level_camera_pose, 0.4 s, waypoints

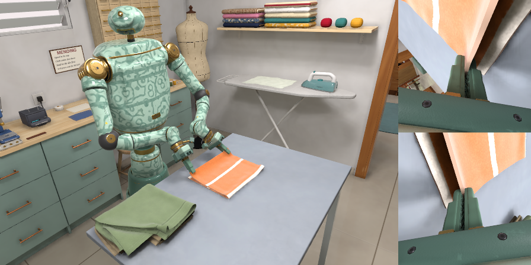R -73 739 1111, 48 74 -46, 53 -67 -52, 3. L 114 750 1296, 73 68 -12, -53 67 52, 3. Base. Camera 1598, -2 43 90, 100 5 0
R482685528548574454553433448003 L529687574573568488447567552003 B500500500

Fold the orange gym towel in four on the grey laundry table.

R482686528548574453553433448018 L529688574573568488447567552018
